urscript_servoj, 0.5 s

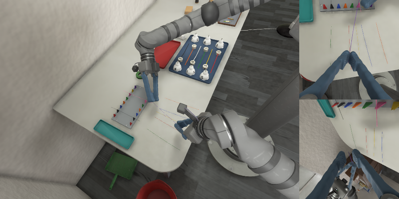R joints 56 25 -50 58 129 -82 72, 670 -64 116, 7 83 -55, -56 -43 -71, 17. L joints 47 34 -52 102 84 -85 21, 589 77 99, 32 -46 -83, -82 -58 0, 0. Camera 676 312 688, 1 -55 -84, -98 16 -12
servoj([0.9807, 0.4340, -0.8793, 1.0179, 2.2462, -1.4318, 1.2579]) # right
rq_move(220) # right
servoj([0.8180, 0.5998, -0.9016, 1.7797, 1.4693, -1.4765, 0.3602]) # left
rq_move(255) # left

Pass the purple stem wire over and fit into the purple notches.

servoj([0.9742, 0.6500, -0.8244, 1.1450, 2.4031, -1.5824, 1.3111]) # right
servoj([0.8599, 0.4665, -0.9573, 1.7036, 1.3650, -1.5049, 0.4971]) # left
